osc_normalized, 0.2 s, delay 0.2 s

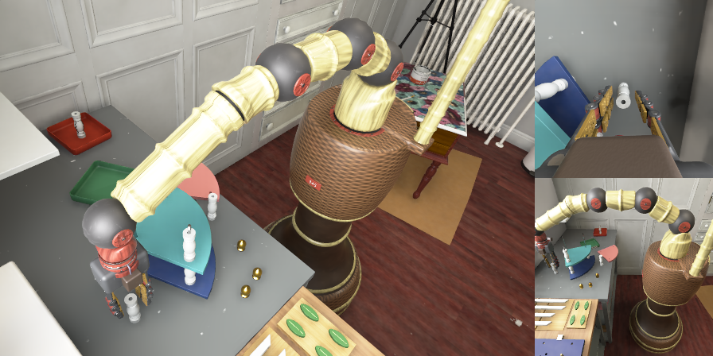R 849 -22 840, 0 0 -100, 100 -2 0, 45. Base. Camera 997 371 1628, -59 -41 -70, -67 73 14

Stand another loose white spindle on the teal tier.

[-0.003, 0.001, -0.006, 0.000, 0.000, 0.000, 0.31, 0.000, 0.000, 0.000]
